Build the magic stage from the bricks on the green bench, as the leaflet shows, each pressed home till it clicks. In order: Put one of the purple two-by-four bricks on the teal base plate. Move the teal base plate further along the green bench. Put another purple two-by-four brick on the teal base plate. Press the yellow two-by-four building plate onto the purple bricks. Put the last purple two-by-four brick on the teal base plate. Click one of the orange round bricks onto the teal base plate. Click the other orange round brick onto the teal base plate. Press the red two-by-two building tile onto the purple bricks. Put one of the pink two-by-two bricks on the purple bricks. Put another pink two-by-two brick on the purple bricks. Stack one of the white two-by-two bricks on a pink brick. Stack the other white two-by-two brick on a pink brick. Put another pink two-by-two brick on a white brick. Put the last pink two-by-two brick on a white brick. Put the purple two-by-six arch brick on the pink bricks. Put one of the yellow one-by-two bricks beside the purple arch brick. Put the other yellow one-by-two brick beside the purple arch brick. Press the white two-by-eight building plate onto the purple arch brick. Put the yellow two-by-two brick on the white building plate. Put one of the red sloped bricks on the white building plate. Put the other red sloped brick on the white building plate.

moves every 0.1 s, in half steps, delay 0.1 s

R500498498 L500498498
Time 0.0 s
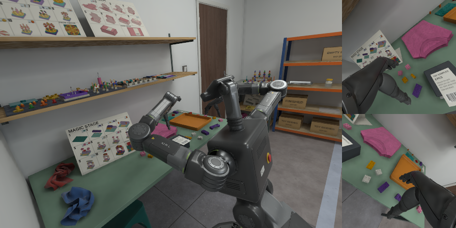C519 R570616553500600500423500564096t515488623i521606624m504606625r487607622l472604602e657564500 L475605494500600500577500436096t515512623i521394624m504394625r487393622l472396602e458579410

hold
Ri501500500r500489501l500498501
Ri502500500m501500500r500458494l502476507
R500496496i502500500m502500500r502437467l506446496
Rm502500500r503450448l507439468
Rl505462455
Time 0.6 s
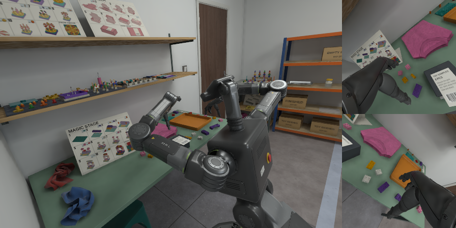C519 R570616554500600500423500564096t515488623i523605624m505606625r488562613l474576609e657564500 L475605494500600500577500436096t515512623i521394624m504394625r487393622l472396602e458579411

Rl501490466
Rl500501484
Ri500498501r500500495
R506504506502496500500t500506501i500491501m500494500l501500497
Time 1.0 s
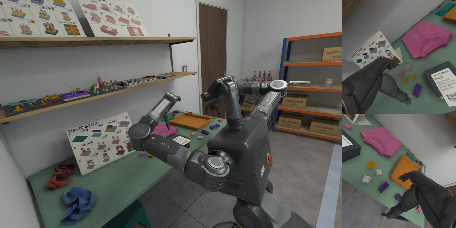C519 R570616553500600500423500564096t515488623i523606624m506606625r490540571l478539563e657564500 L475605494500600500577500436096t515512623i521394624m504394625r487393622l472396602e458579411

R517514517506490498500t500511501i500486501m500488500
R527526531510482498500t500511501i501488500m500488500l500500499
R536534540512478495500t500512500i501490500m500488500
R540540546514474495500t500513500i500489500m500488500
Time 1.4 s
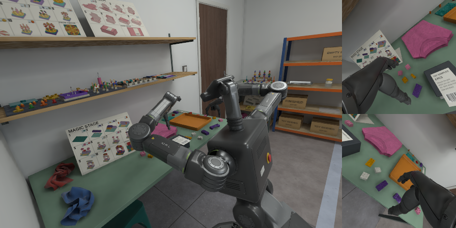C519 R573619557501600503420499559081t515498624i523592626m506596625r490540566l479539560e659567500 L475605494500600500577500436096t515512623i521394624m504394625r487393622l472396602e458579411

R542542548514472493500t500512500i500495500m500488500
R542542548514472493500t500506500i500496500m500495500
R542540548514474493500t500499500i500500499
R538536544514476493500t500510499i500493499m500496499r500501499l500500499
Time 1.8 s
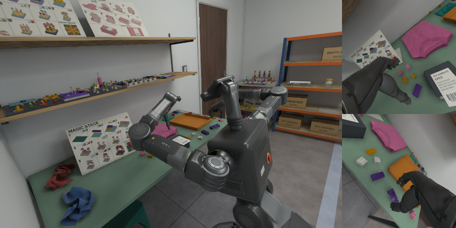C519 R581627567503599512410498543057t515511624i524583626m506582625r490540566l479539560e661575502 L475605495500600500577500436096t515512623i521394624m504394625r487393622l472396602e458579411

R534532539512478493500t500502500i500498500m500498500r500501500l501500500
R525524527508484494500t500510499i500495500m500495499r500500499l500500499
R519516519506488496500t500497500i500502500m500501500r500500501l500500501
R513508511504494496500m500501500
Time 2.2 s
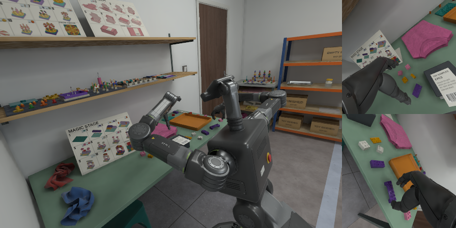C519 R588635576505598520404499529048t515516624i524579625m506580625r490540566l479539559e661580504 L475605495500600500577500436096t515512623i521394624m504394625r487393622l472396602e458579410

hold
hold
Rr500500499
Rl500500499
hold
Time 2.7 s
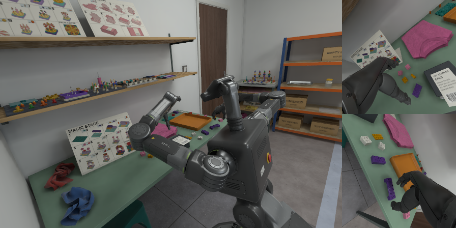C519 R590636578506597522404500527053t515513624i524581625m506581625r490540566l478539560e661581505 L475605494500600500577500436096t515512623i521394624m504394625r487393622l472396602e458579410

hold
R500496496
R500494494
hold
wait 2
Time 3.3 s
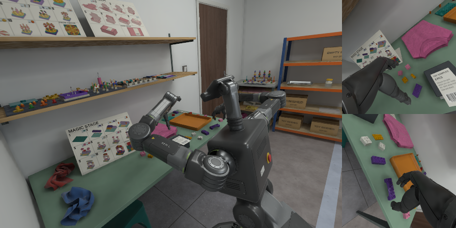C519 R590636577506597522404500527053t515513624i524581625m506581625r490540566l478539559e661581505 L475605494500600500577500436096t515512623i521394624m504394625r487393622l472396602e458579410

hold
B501496503
B503489508
B505482513
B508476518
